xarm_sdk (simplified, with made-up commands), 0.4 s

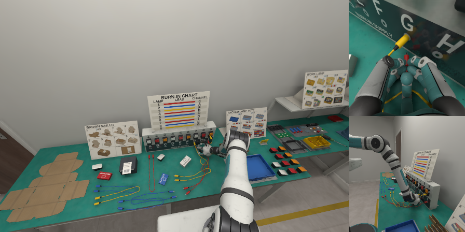R 700 -159 12, 63 48 -62, -4 -77 -64, 14, tips 0 -16 147, 15 -5 147, 6 5 143, 12 -17 93, -8 -4 144. Base. Camera 27 171 1010, 76 -12 -64, -16 -99 0
arm.set_servo_cartesian([699.9, -159.4, 12.2, -134.2, -27.7, -28.4])
arm.set_gripper_position(77)
arm.move_thumb(0.0, -16.4, 146.5)
arm.move_index(15.3, -5.2, 147.2)
arm.move_middle(6.1, 5.5, 142.8)
arm.move_ring(12.3, -17.0, 93.0)
arm.move_little(-7.6, -4.1, 143.5)
base.move(0.0, 0.0, 0.0)

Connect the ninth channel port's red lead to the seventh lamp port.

arm.set_servo_cartesian([665.0, -165.3, 41.8, -134.2, -27.6, -36.1])
arm.set_gripper_position(60)
arm.move_thumb(0.0, -16.4, 146.2)
arm.move_index(15.5, -5.3, 146.7)
arm.move_middle(-3.0, -2.4, 134.9)
arm.move_ring(12.7, -17.4, 93.4)
arm.move_little(3.3, 2.0, 135.6)
base.move(0.1, 0.0, 0.0)
